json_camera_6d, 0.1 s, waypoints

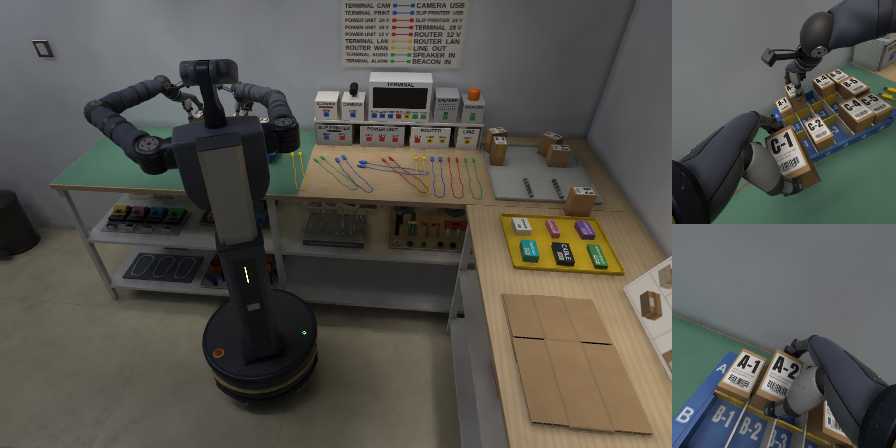R -487 -554 2251, -22 72 66, 21 -62 75, 73, tips 16 2 125, 23 90 126, 6 90 126, -10 43 56, -22 42 51. L -630 -489 2006, 28 79 55, -22 61 -76, 73, tips 15 -3 124, 24 -91 125, 6 -91 126, -10 -43 56, -22 -41 51. Base. Camera 1091, -3 -78 -62
{"right": {"position": [-0.487, -0.554, 2.251], "rotation": [-0.952, -0.305, 0.012, 0.209, -0.624, 0.753], "gripper": 0.073, "thumb": [0.016, 0.002, 0.125], "index": [0.023, 0.090, 0.126], "middle": [0.006, 0.090, 0.126], "ring": [-0.010, 0.043, 0.056], "little": [-0.022, 0.042, 0.051]}, "left": {"position": [-0.630, -0.489, 2.006], "rotation": [0.936, -0.091, -0.340, -0.219, 0.607, -0.764], "gripper": 0.073, "thumb": [0.015, -0.003, 0.124], "index": [0.024, -0.091, 0.125], "middle": [0.006, -0.091, 0.126], "ring": [-0.010, -0.043, 0.056], "little": [-0.022, -0.041, 0.051]}, "base": [0.000, 0.000, 0.000]}

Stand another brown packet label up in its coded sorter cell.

{"right": {"position": [-0.487, -0.553, 2.253], "rotation": [-0.952, -0.306, 0.012, 0.207, -0.614, 0.762], "gripper": 0.059, "thumb": [0.016, 0.025, 0.125], "index": [0.022, 0.078, 0.126], "middle": [0.006, 0.079, 0.125], "ring": [-0.010, 0.043, 0.055], "little": [-0.021, 0.041, 0.052]}, "left": {"position": [-0.629, -0.490, 2.006], "rotation": [0.938, -0.096, -0.334, -0.210, 0.608, -0.766], "gripper": 0.059, "thumb": [0.016, -0.028, 0.123], "index": [0.023, -0.079, 0.125], "middle": [0.005, -0.080, 0.125], "ring": [-0.010, -0.043, 0.056], "little": [-0.021, -0.041, 0.051]}, "base": [0.000, 0.000, 0.001]}
